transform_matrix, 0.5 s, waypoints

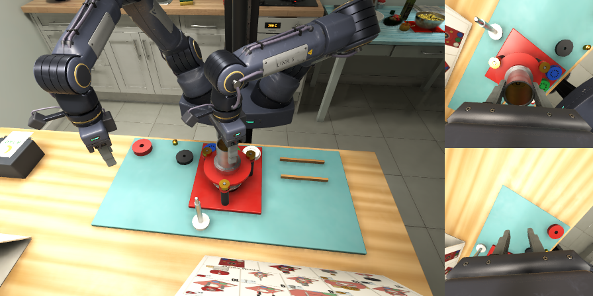R 548 -283 1042, 0 0 -100, -81 -58 0, 37. L 487 6 1023, 0 0 -100, -86 -51 0, 56. Base. Camera 912 59 1495, -67 -10 -73, -12 99 -3
right matrix: 0.585 -0.811 0.000 0.548 -0.811 -0.585 -0.001 -0.283 0.001 0.001 -1.000 1.042; gripper: 0.037
left matrix: 0.507 -0.862 0.001 0.487 -0.862 -0.507 -0.001 0.006 0.001 0.000 -1.000 1.023; gripper: 0.056
base: 0.000 0.000 0.000

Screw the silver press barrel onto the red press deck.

right matrix: 0.585 -0.811 0.000 0.548 -0.811 -0.585 -0.002 -0.283 0.002 0.001 -1.000 1.042
left matrix: -0.634 -0.773 -0.002 0.486 -0.773 0.634 -0.001 0.006 0.002 0.001 -1.000 1.023; gripper: 0.042
